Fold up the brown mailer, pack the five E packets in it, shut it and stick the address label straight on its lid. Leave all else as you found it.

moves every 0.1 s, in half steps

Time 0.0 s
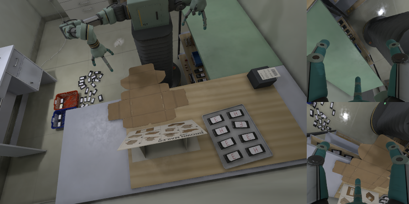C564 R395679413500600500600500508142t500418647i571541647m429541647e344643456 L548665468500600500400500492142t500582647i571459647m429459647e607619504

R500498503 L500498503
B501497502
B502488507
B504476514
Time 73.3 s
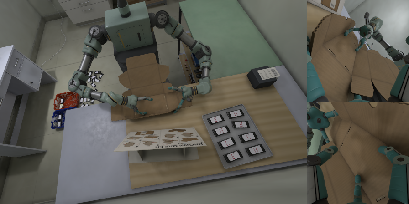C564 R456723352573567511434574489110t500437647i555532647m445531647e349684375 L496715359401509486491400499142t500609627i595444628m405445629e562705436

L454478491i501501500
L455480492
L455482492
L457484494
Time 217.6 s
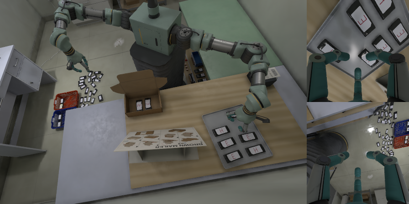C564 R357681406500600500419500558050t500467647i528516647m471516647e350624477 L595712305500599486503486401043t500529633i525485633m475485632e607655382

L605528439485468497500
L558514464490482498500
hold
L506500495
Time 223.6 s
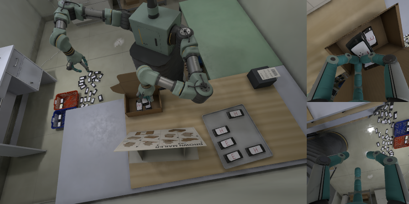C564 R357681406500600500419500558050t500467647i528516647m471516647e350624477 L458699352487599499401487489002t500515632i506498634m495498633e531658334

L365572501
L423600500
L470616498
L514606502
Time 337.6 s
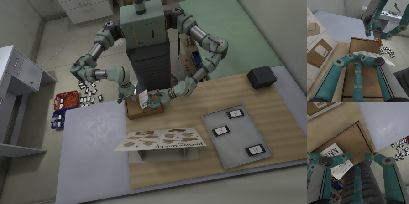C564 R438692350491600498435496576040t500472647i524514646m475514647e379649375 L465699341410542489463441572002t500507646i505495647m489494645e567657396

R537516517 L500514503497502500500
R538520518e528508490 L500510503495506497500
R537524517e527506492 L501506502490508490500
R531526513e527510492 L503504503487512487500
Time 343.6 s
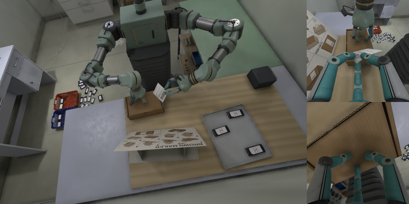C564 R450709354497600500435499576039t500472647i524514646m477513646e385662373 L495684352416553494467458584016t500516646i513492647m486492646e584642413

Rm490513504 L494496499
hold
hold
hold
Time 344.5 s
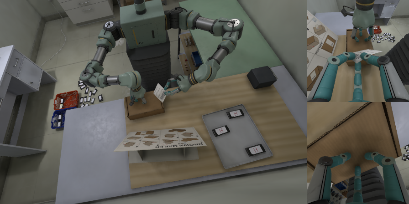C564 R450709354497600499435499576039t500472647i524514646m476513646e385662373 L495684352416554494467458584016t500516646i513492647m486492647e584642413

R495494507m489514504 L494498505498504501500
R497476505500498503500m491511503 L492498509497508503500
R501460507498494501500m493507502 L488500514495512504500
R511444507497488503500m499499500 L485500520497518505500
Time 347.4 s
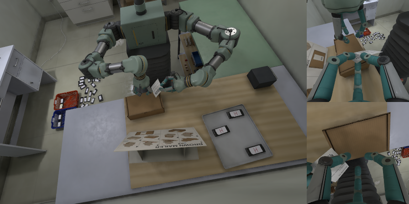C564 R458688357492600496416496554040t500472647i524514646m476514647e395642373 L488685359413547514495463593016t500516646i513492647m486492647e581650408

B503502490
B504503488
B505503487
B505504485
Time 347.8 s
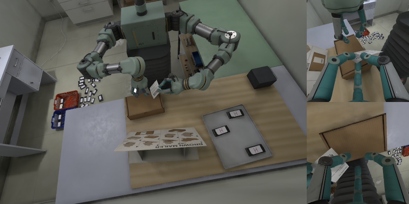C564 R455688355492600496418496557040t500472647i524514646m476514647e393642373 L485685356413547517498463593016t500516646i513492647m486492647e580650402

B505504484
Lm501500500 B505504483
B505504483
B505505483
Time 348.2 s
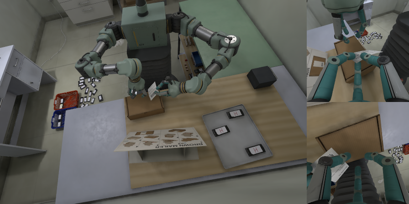C564 R451688354492600496421496561040t500472647i524514646m476514647e390642375 L481685353414547521503463593016t500516646i513492647m487492647e578650395

B505504484
B505504485
B505503486
B504503488
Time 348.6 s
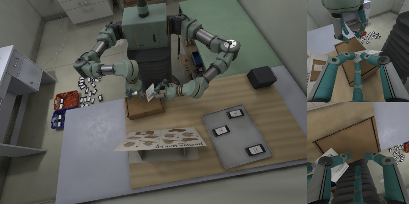C564 R448688352492600497424496565040t500472647i524514646m476514647e387642376 L477685350415547525507463593016t500516646i513492647m487492647e576650387

Lm499500500 B503502490
B502502492
B502501495
B501501497
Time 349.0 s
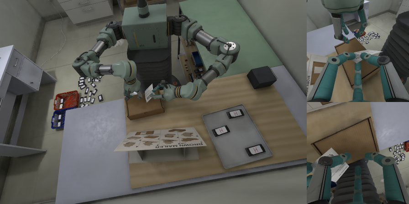C564 R446688352492600497425496566040t500472647i524514646m476514647e386642377 L475685349416547527509463592016t500516646i513492647m486492647e575650384

B503503491
B508506476
B513509461
B514511455
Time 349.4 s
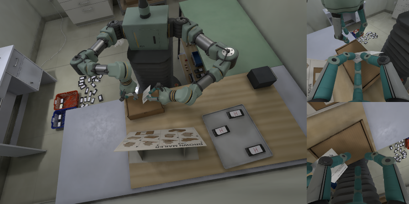C564 R439688350491600497431496572040t500472647i524514646m476514647e382642380 L468685345418547533516463592016t500516646i513492647m486492647e571650374

B512510462
B507505479
R500494510500500500500
hold
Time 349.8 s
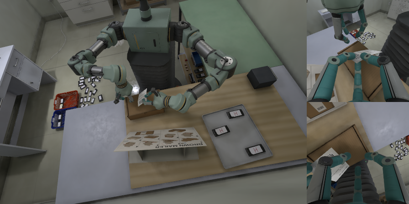C564 R434688349491600498435496576040t500472647i524514646m476514647e378642383 L463685342420547538521463590016t500516646i513492647m486492647e566650363

L498494510
hold
Lm501500500
R499500498
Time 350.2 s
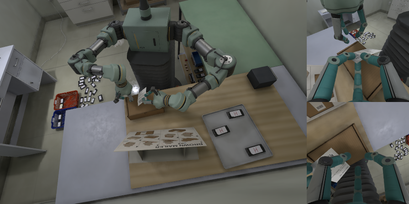C564 R434688349491600499435495576040t500472647i524514646m476514647e378642383 L463685343420547538521463590016t500516646i513492647m486492647e566650363

hold
hold
hold
hold
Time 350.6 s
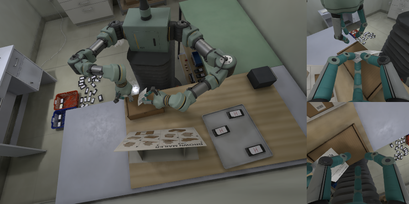C564 R434688349491600498435496576040t500472647i524514646m476514647e378642383 L463685343420547538521463590016t500516646i513492647m487492647e566650363

hold
hold
Lm499500500
hold
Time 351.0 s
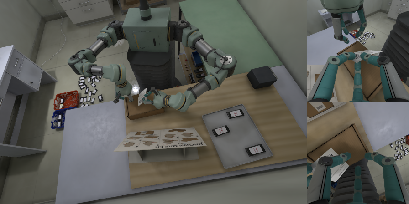C564 R434688349491600499435495576040t500472647i524514646m476514647e378642383 L463685343420547538521463590016t500516646i513492647m486492647e566650363

R500498503
hold
hold
R500498503500504500500 L498502504
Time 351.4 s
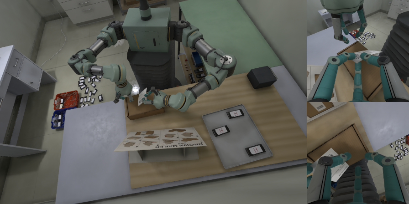C564 R434688349491600499435495576040t500472647i524514646m476514647e378642382 L463685343420547538521463590016t500516646i513492647m486492647e566650363

R501498504500508500500 L498506504
R504498505500514497500 L498514507
R508500507499522496500 L498520507
R509500508499532496500 L498524507e496530495
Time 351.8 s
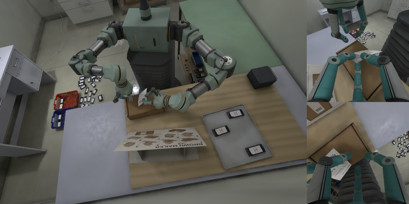C564 R435688350493600499442496582040t500472647i524514646m476514647e378643382 L463688343420547538521463590016t500516646i513492647m486492647e566651363

R513500510499540496500 L498526507e496532495
R516500510498548494500 L501524504m501501500e497528497
R517502512498550494500 L504520502e497524497
R517502512499552493500 L507518497e499520498
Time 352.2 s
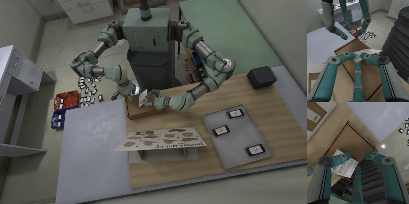C564 R438689351496600500466499594040t500472647i524514646m476514647e379646381 L463692343420547538521463590016t500516646i513492647m486493647e567655363

R517502512499552493500 L509518495e499518498
R522508511499552493500 L511522494e495512497
R527514511499550496500e514524492 L511522494e494514499
R536522512499548496500e520528489 L511524494m499499500e496518495
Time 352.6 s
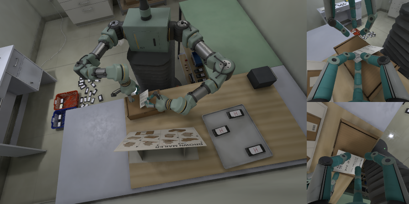C564 R442691352499600500495500600040t500472647i524514646m476514647e381651380 L465696342420547538521463590015t500516646i513492647m487493647e567658363

R540528514499544498500e517516492 L510524497e499524498
R544534513499540498500e532538485 L510524497e500528500
R540534511500534500500e533538486 L509522498499500498500e497530500
R536530510500528500500e530536489 L509522498499500496500e497518500
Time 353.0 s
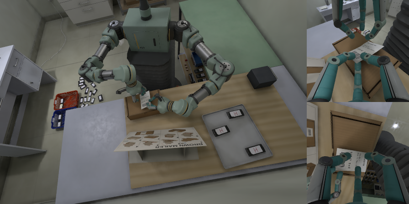C564 R449696354500600500518500598040t500472647i524514646m476514647e385655378 L467700341420547538521463591016t500516646i513492647m486492647e568662364

R529524507500522500500e524522491 L507522499498500494500
R519518508500516500500e516512495 L504518502
R512510506499510498500e512510496 L501510502497500497500
R507506505499506498500e506508498
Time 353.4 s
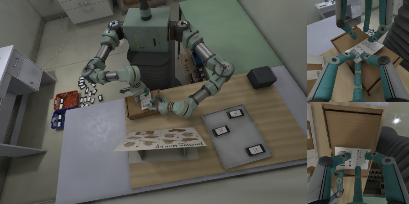C564 R453700355500600500527500596040t500472647i524514646m476514647e389658377 L468704341421549537520463591016t500516646i513492647m486492647e568663364

Re503506497 Lm501500500
R500498503
L498498504
hold
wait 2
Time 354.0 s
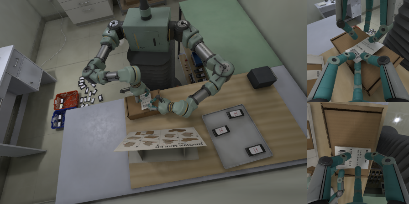C564 R453700355500600500527500596040t500472647i524514646m476514647e389659376 L468704341422550537520464591016t500516646i513492647m487492647e568663364

R500514503 L498498504498500494500
R504528505 L498500504496500488500
R507538505 L497500503492500483500
R507536505 L497500503492500483500m499500500
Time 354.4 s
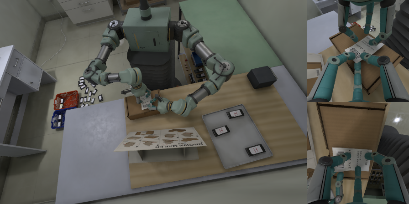C564 R454704355500600500527500596040t500472647i524514646m476514647e389661376 L468704341425555536518465592016t500516646i513492647m487492647e567660363

R505530503500500500500 L497500503492500483500
R503526503 L497500505492500483500
R500520503 L497498505492500483500
R498516501 L497500505492500483500
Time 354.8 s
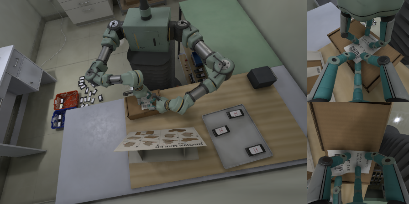C564 R455709355500600500527500596040t500472647i524514646m476514647e390665376 L468705341430564533515467593016t500516646i513492647m486492647e566656363

R497514503
R497514503 L497498503
hold
R498514501i501500501
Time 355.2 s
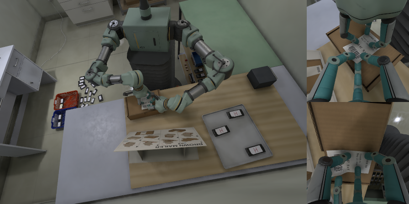C564 R455709355500600500527500596039t500472647i524514646m476514646e389665377 L468705341433567532514469594016t500516646i513492647m486492647e565654362

Lm501500500
hold
Ri501500502
hold
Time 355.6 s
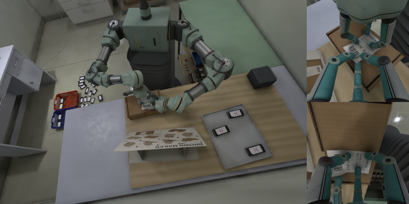C564 R455709355500600500528500596039t500472647i524514646m476514646e390665377 L468705341433567532514469594016t500516646i513492647m486492647e565654362

Rm499500501 L498498501498500494500
Ri501501502 L498500501493500485500
L497500500491500479500
Ri502501502 L497500500490500478500
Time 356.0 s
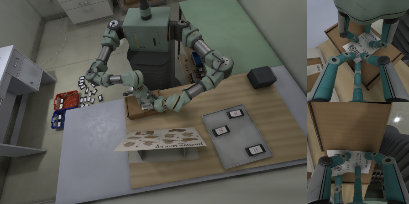C564 R455709355500600500527500596039t500472647i524514646m476514646e390665376 L468706341438573530511471595016t500516646i513492647m486492647e563651361

L500500497490500478500
Ri502501503m499501501 L503498495489500480500
L505498493492500483500
L507498492493500488500
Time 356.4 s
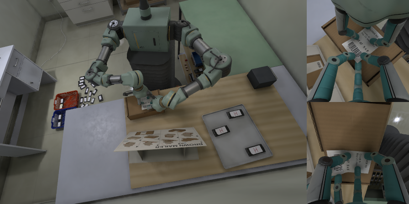C564 R455709355500600500528500596039t500472647i523513646m475513646e390665376 L469706340446580526509475596016t500516646i513492647m486493647e560646361

L507498492
Ri504502503 Lm500498499
hold
hold
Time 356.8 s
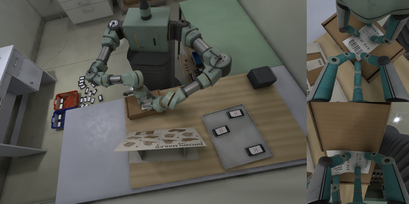C564 R455709355500600501528499596039t500472647i523513646m475514647e390665376 L470706339448582524508476597016t500516646i513492647m486492646e559644361

Ri505502503m500502501
Lm500500501
hold
L502498499
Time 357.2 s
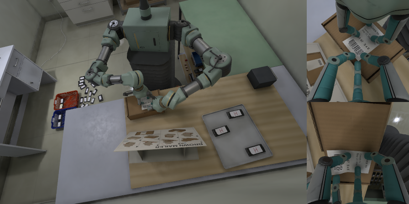C564 R455709355500600501528500596039t500472647i523513646m476514647e390665376 L470706339448582524508476597016t500516646i513492647m486491647e559644361

Ri505503503m500502501 L506498495
L511496491
Ri506503503 L511494488
L513490487501500502500
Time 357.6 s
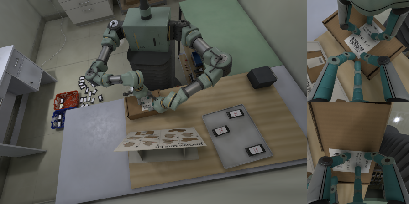C564 R455709355500600500528500596039t500472647i524514646m476514647e390665376 L471706337448582525508476597016t500516646i513492647m486492647e560644361

L513488487
L509490492501500502500
Ri506503503
hold
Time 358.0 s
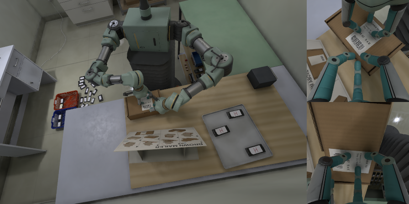C564 R455709355500600500528500596039t500472647i524514646m476514647e390665376 L473705336447581525508475597016t500516646i513492647m486492647e561644361

hold
R498500504 L508488504t500504500i504498500m496498500
R498484504499498498500i507503503 L519476508t500513500i511494500m489494500
R502474509499484498500m499502500 L543456515500498500500t500520500i518490500m482490500
R504470515497470500500m500500499 L561440525500496500500t500525500i522487500m478488500
